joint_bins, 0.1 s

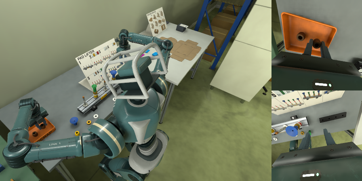R joints -33 116 49 101 -66 97 -150, 407 -369 1042, 0 0 -100, 1 -100 0, 46. L joints 102 52 -109 89 -82 80 -145, 505 309 865, 0 0 -100, -1 -100 0, 26. Torso joints 310. Base. Camera -217 431 1734, 37 -60 -71, -81 -58 7

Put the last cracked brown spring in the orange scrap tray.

128 128 128 128 128 128 128 106 125 127 128 128 127 125 128 0 128 128 128 128
